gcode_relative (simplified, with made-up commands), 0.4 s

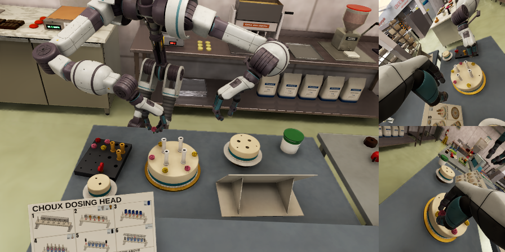R 485 236 186, 0 0 -100, -31 95 0, 17, tips 22 40 153, 30 76 154, 6 77 155. L 491 562 374, 0 0 -100, -71 71 0, 28, tips 21 -34 153, 30 -82 155, 6 -82 155. Base. Camera 1443 704 1021, -76 -23 -61, -35 93 8

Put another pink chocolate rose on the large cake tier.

T1 G91 G1 X-33.4 Y84.8 Z0.2 A-0.1 B-0.2 C10.7 S1.5
T1 M100 (thumb) 0.0 1.9 -0.6
T1 M100 (index) 0.3 -1.4 -0.4
T2 G91 G1 X0.0 Y0.0 Z0.0 A0.0 B0.0 C0.0 S28.1
